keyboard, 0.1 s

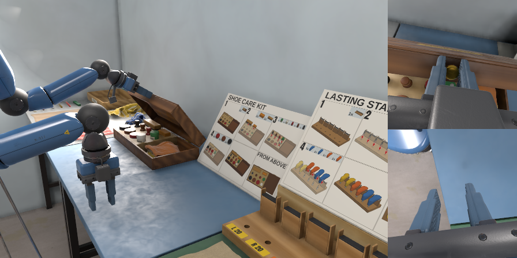R -239 449 768, 0 100 0, 84 0 55, 39. L -198 301 1396, 73 52 44, 52 0 -86, 22. Base. Camera 548, 0 31 95, 100 0 0

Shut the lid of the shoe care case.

L> a7 f6 s4 x20
